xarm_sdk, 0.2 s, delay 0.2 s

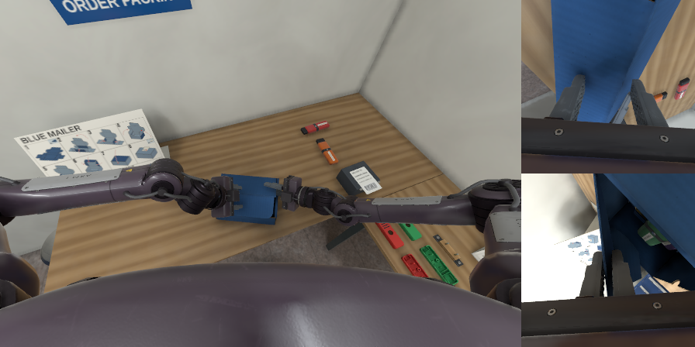R 460 -26 135, 44 84 -33, -63 2 -77, 8. L 396 74 184, 39 -35 -85, 92 5 39, 50. Base. Head 0 57. Camera 125 0 756, 54 0 -84, 0 -100 0
right.set_servo_cartesian([460.2, -25.7, 135.5, -113.3, 32.7, -40.6])
right.set_gripper_position(63)
left.set_servo_cartesian([395.6, 74.0, 183.8, 155.2, 20.2, 84.1])
left.set_gripper_position(388)
base.move(0.0, 0.0, 0.0)
head.move(0.1, 57.4)

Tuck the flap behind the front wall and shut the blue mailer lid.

right.set_servo_cartesian([460.4, -24.4, 137.6, -112.7, 33.8, -40.4])
right.set_gripper_position(49)
left.set_servo_cartesian([416.2, 71.2, 163.8, 145.2, 20.0, 83.8])
left.set_gripper_position(389)
base.move(0.1, 0.1, 0.0)
